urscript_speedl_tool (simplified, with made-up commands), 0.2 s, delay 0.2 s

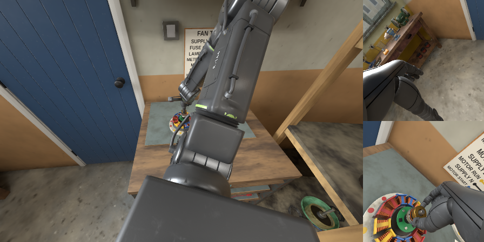R 13 428 544, 0 100 0, -6 0 100, 13, tips 13 22 105, 13 57 105, 5 37 53, -8 35 48, -18 34 44. L -505 339 -220, 0 100 0, 97 0 -26, 81, tips 13 10 103, 18 -89 104, 3 -90 105, -11 -90 102, -24 -88 86. Base. Head -75 43. Camera 1405, 0 68 73, 100 0 0

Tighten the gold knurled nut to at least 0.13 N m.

right: speedl(in_tool([-0.004, 0.001, -0.001, 0.04, 0.00, 1.92]), a=5)
right: rq_move(255)
right: set_thumb([0.000, 0.000, 0.000])
right: set_index([0.000, 0.000, 0.000])
right: set_middle([0.000, 0.000, 0.000])
right: set_ring([0.000, 0.000, 0.000])
right: set_little([0.000, 0.000, 0.000])
left: speedl(in_tool([-0.002, -0.001, 0.001, 0.00, 0.00, 0.00]), a=5)
left: rq_move(0)
left: set_thumb([0.000, 0.000, 0.000])
left: set_index([0.000, 0.000, 0.000])
left: set_middle([0.000, 0.000, 0.000])
left: set_ring([0.000, 0.000, 0.000])
left: set_little([0.000, 0.000, 0.000])
set_base([0.000, 0.000, 0.00])
set_head([0.00, 0.00])
